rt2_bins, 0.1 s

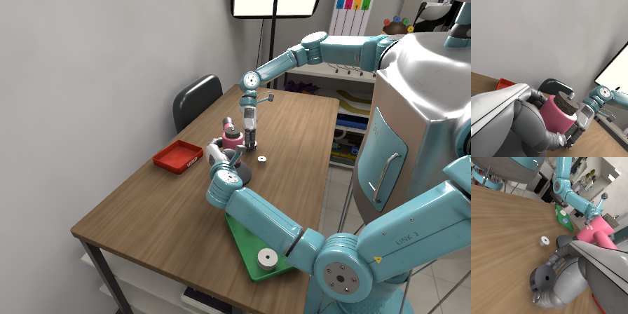R 473 -261 19, 0 0 -100, -3 100 0, 46, tips 15 13 124, 24 74 125, 6 74 125. L 514 -92 117, -42 -88 -22, -90 43 0, 52, tips 15 -13 124, 21 -81 125, 4 -80 125. Base. Camera 425 541 541, 10 -80 -59, -99 -13 0

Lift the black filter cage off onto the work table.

0 128 128 127 128 128 128 120 128 126 128 128 129 128 128 129 128 128 128 128 128 128 128 156 128 128 128 128 128 128 128 128 128 128 128 128
